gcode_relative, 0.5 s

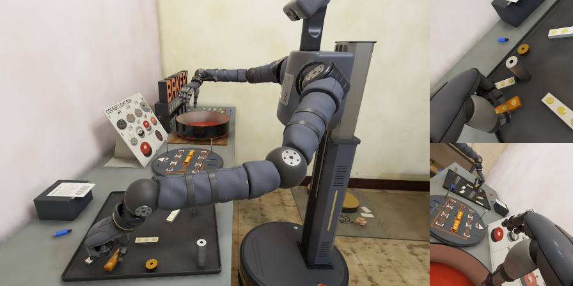R 525 -345 208, 15 41 -90, 30 85 44, 96, tips 15 -12 123, 21 106 124, 4 106 125, -13 107 122, -28 104 102. L 642 512 28, 2 -1 -100, -98 20 -2, 5, tips 15 -31 124, 16 -59 126, 6 -43 71, -10 -40 63, -21 -39 56. Base. Camera 398 966 504, 0 -93 -37, -100 0 0

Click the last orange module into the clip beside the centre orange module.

T2 G91 G1 X-11.5 Y-48.5 Z88.2 A0.1 B0.0 C0.5 S0.0
T2 M100 (middle) 0.1 -0.2 -4.7
T2 M100 (ring) 0.2 0.1 -4.6
T2 M100 (little) -0.5 -0.8 -2.9
